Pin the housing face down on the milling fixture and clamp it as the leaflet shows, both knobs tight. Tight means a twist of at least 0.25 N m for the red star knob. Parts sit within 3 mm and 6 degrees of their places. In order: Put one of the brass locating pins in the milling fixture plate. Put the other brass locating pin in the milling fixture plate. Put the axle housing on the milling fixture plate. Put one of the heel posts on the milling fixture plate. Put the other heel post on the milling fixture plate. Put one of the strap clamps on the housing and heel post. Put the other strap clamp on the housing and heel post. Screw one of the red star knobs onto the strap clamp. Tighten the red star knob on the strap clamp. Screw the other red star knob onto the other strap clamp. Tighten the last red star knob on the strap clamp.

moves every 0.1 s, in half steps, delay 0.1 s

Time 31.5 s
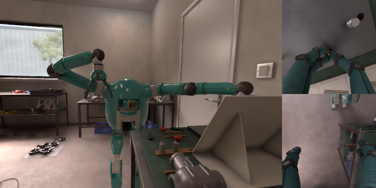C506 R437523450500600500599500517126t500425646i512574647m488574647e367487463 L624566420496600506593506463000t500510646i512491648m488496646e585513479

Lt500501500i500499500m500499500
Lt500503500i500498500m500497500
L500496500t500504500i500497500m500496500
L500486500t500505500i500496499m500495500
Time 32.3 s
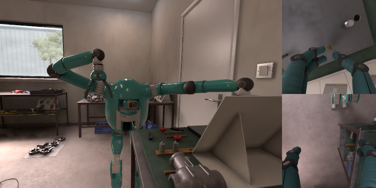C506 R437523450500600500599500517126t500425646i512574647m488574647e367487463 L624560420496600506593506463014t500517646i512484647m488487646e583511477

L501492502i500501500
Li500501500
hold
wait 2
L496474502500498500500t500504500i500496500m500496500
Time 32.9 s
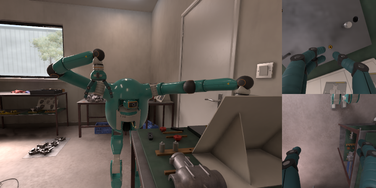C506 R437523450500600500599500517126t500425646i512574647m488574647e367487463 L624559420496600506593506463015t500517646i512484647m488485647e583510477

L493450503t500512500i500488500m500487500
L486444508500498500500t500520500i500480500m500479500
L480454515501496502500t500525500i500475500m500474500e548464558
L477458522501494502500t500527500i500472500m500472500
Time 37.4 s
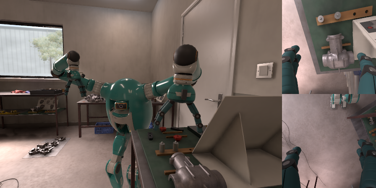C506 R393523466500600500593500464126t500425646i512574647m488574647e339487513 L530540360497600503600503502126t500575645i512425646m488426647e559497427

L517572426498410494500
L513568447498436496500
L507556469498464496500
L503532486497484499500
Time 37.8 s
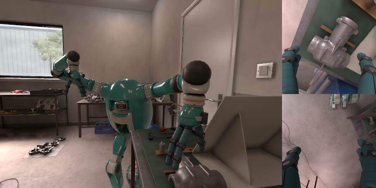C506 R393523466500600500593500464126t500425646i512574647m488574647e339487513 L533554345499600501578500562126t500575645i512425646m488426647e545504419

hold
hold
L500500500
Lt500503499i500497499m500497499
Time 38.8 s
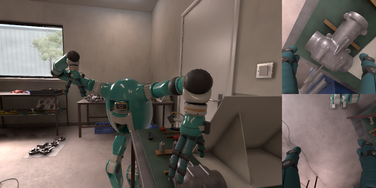C506 R393523466500600500593500464126t500425646i512574647m488574647e339487513 L534558343500600500574500567126t500580643i512421644m488423645e544506418

Li500501501m500498499
Lt500501500i500501501m500497499
Li500499500
hold
Lt500501499m500499499
hold
L500504500
L503518497500498500500
L506534493500496500500
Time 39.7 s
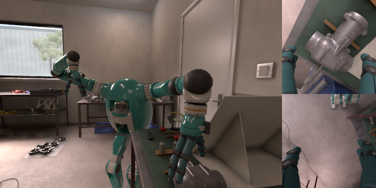C506 R393523466500600500593500464126t500425646i512574647m488574647e339487513 L534559343500600500574500567126t500582642i512419644m488419644e544506418

L502540495
L499536498m500501500
L500528500
L501520502
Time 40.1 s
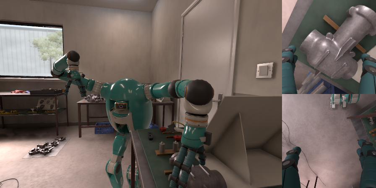C506 R393523466500600500593500464126t500425646i512574647m488574647e339487513 L534566342500600500573500568126t500582642i512419644m488419643e544510417

L500514500m500501501
L500508500
L500504500
L500502500m500499500
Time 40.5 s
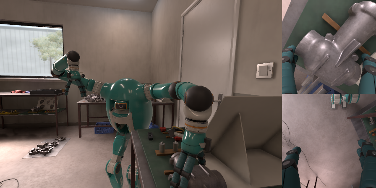C506 R393523466500600500593500464126t500425646i512574647m488574647e339487513 L534570343500600500573500568126t500583642i512419644m488420644e545512417

hold
hold
Lt500491504i500511503m500511503
Lt500488504i500512503
Lt500489503i500508502m500510502
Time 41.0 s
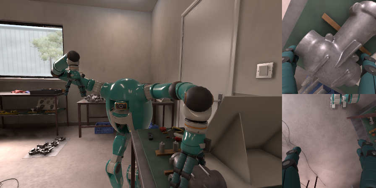C506 R393523466500600500593500464126t500425646i512574647m488574647e339487513 L534570343500600500573501568126t500579644i512423645m488424646e545512417

Li500501501m500506500
Lt500493503i500506502m500505501
Lt500481507i500518505m500515505
Lt500468508i500529506m500525506
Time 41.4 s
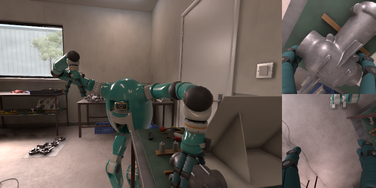C506 R393523467500600500593500464126t500425646i512574647m488574647e339487513 L534570343500600500573500568126t500575644i512427646m488429646e544512417

Lt500463507i500529505m500527505
L500502500t500463506m500528504
L500494500
L500482500
L499464507500502500500
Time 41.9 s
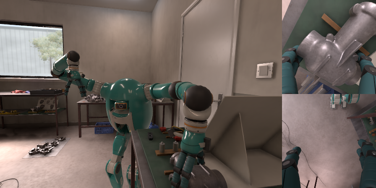C506 R393523466500600500593500464126t500425646i512574647m488574647e339487513 L534569343500600500573500568126t500573646i512430647m488431647e544511417

L496448517500506500500
L493438535500516500500e544454523
L489432552501524502500
L487440573501532502500
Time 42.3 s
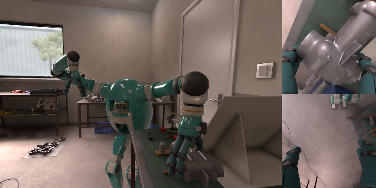C506 R393523466500600500593500464126t500425646i512574647m488574647e339487513 L533556349500600500580500560126t500573646i512429647m488431647e553503422

L485448584500538500500
L483458591500540500500
L480464595500542500500
L481474596502544499500
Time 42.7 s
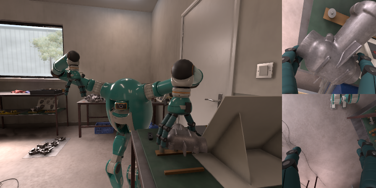C506 R393523466500600500593500464126t500425646i512574647m488574647e339487513 L530548366500600499593501538126t500573646i512429647m488431647e565498431

L481480592502542499500
L483486580503536501500
L486492566503532501500
L490498549502524499500
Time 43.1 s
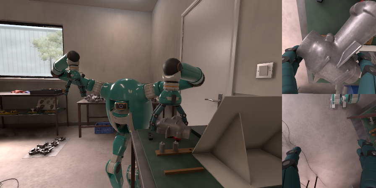C506 R393523466500600500593500464126t500425646i512574647m488574647e339487513 L526545385500600499600500509126t500573646i512429647m488431647e576496440

L493502535502516499500
L494502518
L498500505
hold
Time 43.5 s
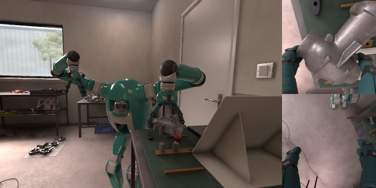C506 R393523466500600500593500464126t500425646i512574647m488574647e339487513 L525546391500600500600500499126t500573646i512429647m488431647e579496444

hold
B500500504
L500496500500502500500 B500500514
B500500528
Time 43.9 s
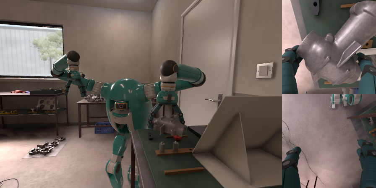C506 R394523466500600500594500465126t500425646i512574647m488574647e339487513 L526546391500600500600500500126t500573646i512429647m488431647e579496444

B500500543
B500500554
B500500563
Lt500465506i500529505m500529505 B500500569
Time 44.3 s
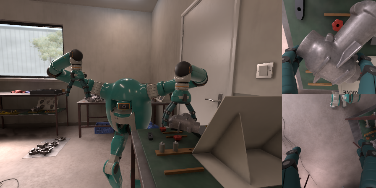C506 R404523455500600500598500478126t500425646i512574647m488574647e343487497 L545546400500600500599500513126t500573646i512429647m488431647e589496457

B500500573
B500500572
B500500567
B500500560
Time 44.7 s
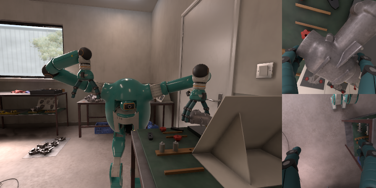C506 R423523443500600500600500500126t500425646i512574647m488574647e354487470 L573546419499600500594501534126t500573646i512430647m488431647e603496484

B500500550
B500500537
B500500522
B500500508
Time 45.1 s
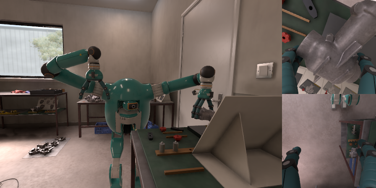C506 R436523437500600500599500514126t500425646i512574647m488574647e365487452 L588546434499600500588501547126t500573646i512430647m488431647e609496505

hold
hold
hold
hold
L510486498500496500500
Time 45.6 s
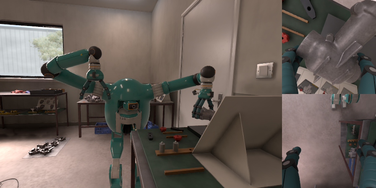C506 R436523436500600500599500514126t500425646i512574647m488574647e366487451 L588546434499600500588500547126t500573646i512430647m488431647e609496507

L523476497500492500500
L545478494500486500500
L565492491502480499500
L575520489501476497500
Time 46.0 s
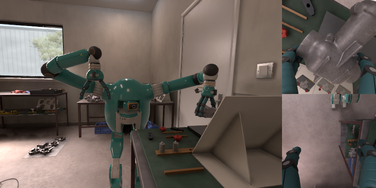C506 R436523436500600500599500514126t500425646i512574647m488574647e367487451 L594543434499600500585501553126t500573646i512430647m488431647e609496507

L575542489499474498500
L560558493499480498500
L537560496499488498500
L518552497500494500500
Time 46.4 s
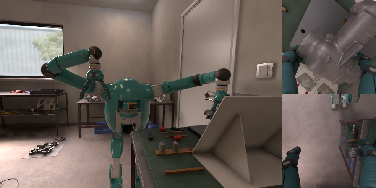C506 R436523436500600500599500514126t500425646i512574647m488574647e366487451 L609551432499600500575500566126t500573646i512430647m488431647e610498507

L506538500
L500520500
L500504500499500498500
hold
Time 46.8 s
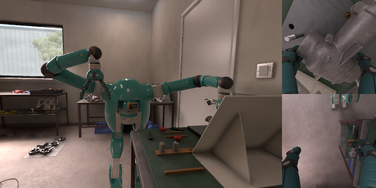C506 R436523436500600500599500514126t500425646i512574647m488574647e366487451 L611560431499600500573501568125t500573646i512430647m488432648e611500507

Lt500468505i500531505m500524503
hold
L498498501497500499500
L499496503489502494500
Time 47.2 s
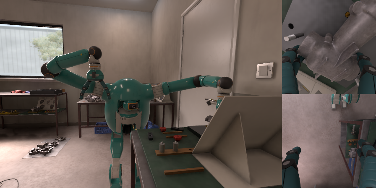C506 R436523436500600500599500514126t500425646i512574647m488574647e367487451 L611560431500600499573501568122t500571646i512430647m488435648e611500507

L500496504482504492500
L498496505482502492500
L497496503484502493500
hold
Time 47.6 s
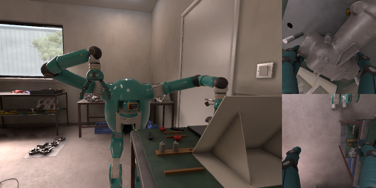C506 R436523436500600500599500514126t500425646i512574647m488574647e367487451 L611560432505599488574504567122t500571646i512430647m488435648e611499514

hold
L500496500
hold
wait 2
L498496501
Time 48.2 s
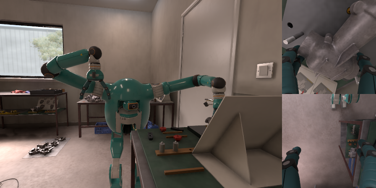C506 R436523436500600500599500514126t500425646i512574647m488574647e367487451 L611560432506599485575506566122t500571646i512430647m488435648e611498516

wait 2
L500504500496500495500
L498510501494500492500
L498512501
L498510501
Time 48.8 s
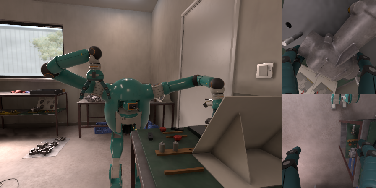C506 R436523436500600500599500514126t500425646i512574647m488574647e367487451 L611562432509598482575505566122t500571646i512430647m488435648e611498517

L500510500
L500508500
L500506500
L498504501
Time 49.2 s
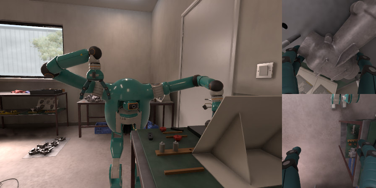C506 R436523436500600500599500514126t500425646i512574647m488574647e367487451 L611564431509598482575505566122t500571646i512430647m488435648e612499517

hold
hold
Lt500468505i500532505m500523503
hold
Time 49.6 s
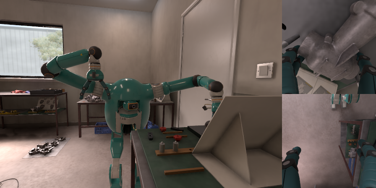C506 R436523436500600500599500514126t500425646i512574647m488574647e367487451 L611565431509598482575505566122t500571646i512430647m488435648e612499517

L500500500t500476505i500524505m500517503
Lt500492502i500508502m500506501
Lt500501500i500499500m500499500
Lt500502500i500498500m500498500
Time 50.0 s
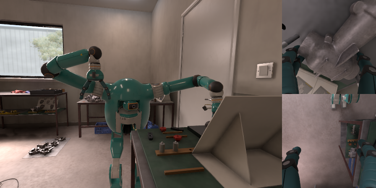C506 R436523436500600500599500514126t500425646i512574647m488574647e367487451 L611566431509598482575505566123t500572646i512430647m488435648e612499517

L500496500498500501500i500498500m500498500
L500496500
L500494500t500499501
L500480500
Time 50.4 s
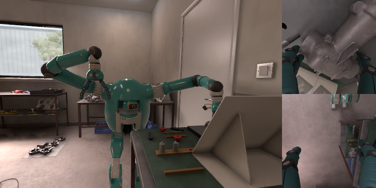C506 R436523436500600500599500514126t500425646i512574647m488574647e367487451 L611565431509598481575506566126t500575646i512427647m488432648e612499517

L498466501t500498501
L498460501t500499500m500498500
L501460502t500500499i500499500m500496499
L503468501t500501499m500495499
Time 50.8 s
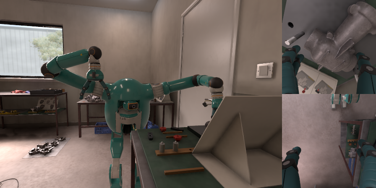C506 R436523436500600500599500514126t500425646i512574647m488574647e367487451 L611559431509598481575506566126t500573647i512427647m488432648e611498518

L502480499t500502499
Lm500497499
hold
hold
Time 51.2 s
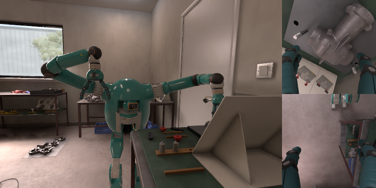C506 R436523436500600500599500514126t500425646i512574647m488574647e367487451 L611554431509598481575506566126t500575646i512426647m488427647e611497518

hold
L495492498502502499500t500496500i500504500m500504500
L491484495502508499500t500488500i500512500m500512500
L483480490500514500500t500488500i500512500
L474482485501520502500t500490500i500511500m500511500
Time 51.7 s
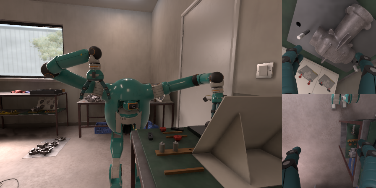C506 R436523436500600500599500514126t500425646i512574647m488574647e367487451 L610552431508598482578505563116t500568646i512434647m488434647e611497517

L466482479503528501500t500493500i500511500m500511500
L460480475503534501500t500494500i500511500m500511500
L457484474503536501500t500494500i500511500m500511500
L457486474503538501500t500494500i500511500m500511500e492494464
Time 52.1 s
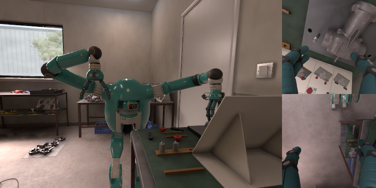C506 R436523436500600500599500514126t500425646i512574647m488574647e367487451 L602547426503598482590505544094t500558646i512447647m488447647e611497512

L457488474504538500500t500493500i500511500m500511500
L456488473502536499500t500492500i500511500m500511500
L456492473502536499500t500491500i500511500m500511500
L456492473504538500500t500491500i500512500m500512500
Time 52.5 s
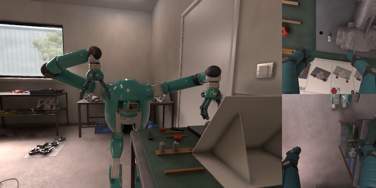C506 R436523436500600500599500514126t500425646i512574647m488574647e367488451 L591545420498599485599504514070t500549646i512461647m488461647e608497502

L454492471504538500500t500491500i500512500m500512500
L454492473502536499500t500491500i500512500m500513500
L454494473502538499500t500489500i500507500m500507500
L456496473502538499500t500488499i500506499m500506499
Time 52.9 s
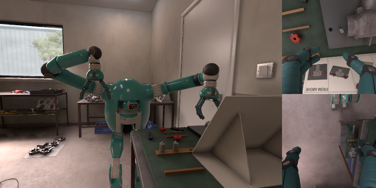C506 R436523436500600500599500514126t500425646i512574647m488574647e367488451 L582543414495599488599503489049t500539646i512473647m488474647e606497494

L454496471502538499500t500488500i500505500m500504500
L454496471501538497500t500494500i500502500m500502500
L456498473503538497500t500493498i500507498m500508498
L454500473503538497500t500496500i500501500m500501500e471496456
